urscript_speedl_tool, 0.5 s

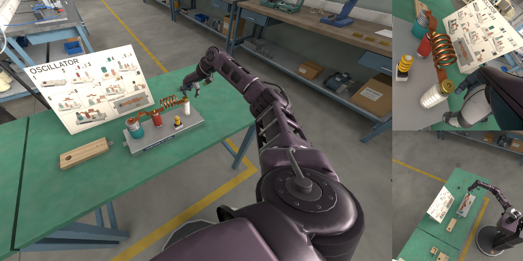R -26 429 543, 0 100 0, -97 0 24, 22, tips 13 15 105, 13 63 105, 5 37 62, -8 34 56, -18 33 50. Base. Head -32 52. Camera 1405, 0 79 61, 100 0 0

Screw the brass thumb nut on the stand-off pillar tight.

speedl(in_tool([0.011, 0.018, 0.001, 0.00, 0.00, 0.00]), a=5)
rq_move(183)
set_thumb([0.000, 0.000, 0.000])
set_index([0.000, 0.000, 0.000])
set_middle([0.000, 0.000, 0.000])
set_ring([0.000, 0.000, 0.000])
set_little([0.000, 0.000, 0.000])
set_base([0.000, 0.000, 0.000])
set_head([0.00, 0.00])
